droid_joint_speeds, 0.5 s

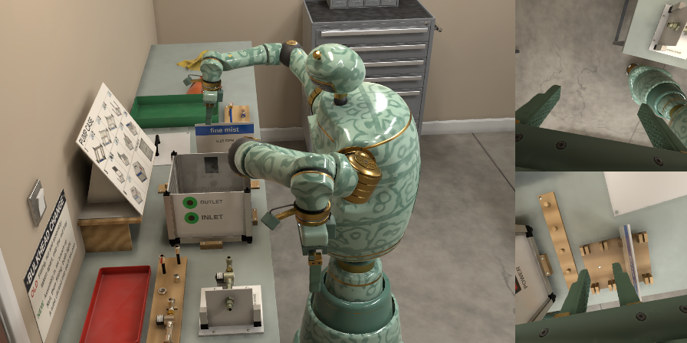R joints 133 76 -123 100 -115 99 -8, 466 -456 214, 13 1 -99, -1 -100 -1, 33. L joints 121 11 63 99 13 134 10, 228 579 386, 0 0 -100, 0 -100 0, 110. Torso joints 314. Base. Camera 361 1513 1187, -3 -85 -52, -100 5 -3

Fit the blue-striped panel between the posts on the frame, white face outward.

[-0.09, -0.16, -0.06, -0.64, 0.09, 0.17, -0.60, 0.70, 0.00, 0.00, 0.00, 0.00, 0.00, 0.00, 0.00, 0.00, 0.000, 0.000, 0.000, 0.000]
